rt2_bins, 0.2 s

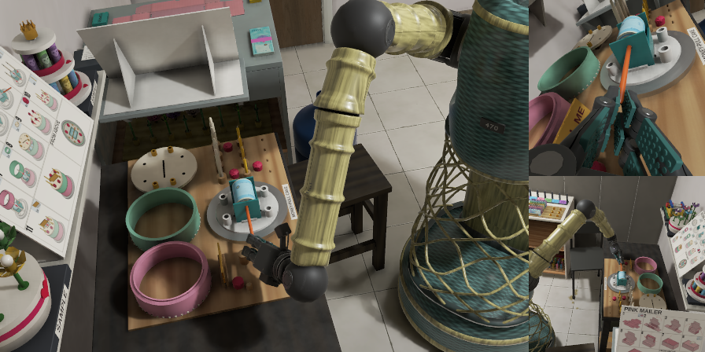R 775 -283 69, -25 -86 -44, -58 50 -65, 6. Camera 1337 366 1104, -50 -52 -69, -64 76 -11

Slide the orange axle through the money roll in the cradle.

0 123 123 128 128 128 128 255
